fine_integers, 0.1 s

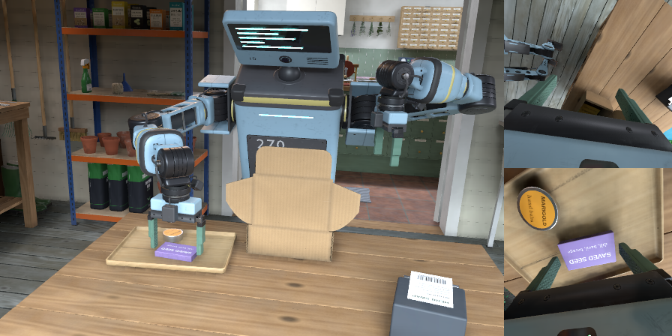R 634 -204 28, 1 0 -100, 10 99 0, 109. L 392 288 230, -2 0 -100, 97 26 -2, 110. Camera 1634 141 513, -95 -16 -26, -17 98 3
63370,-20378,2765,1636,31285,68,10896,39234,28814,22952,-19084,-24825,185,11000

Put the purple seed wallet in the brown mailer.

63369,-20341,2293,1621,31273,66,10896,39238,28811,22959,-19089,-24823,188,11000
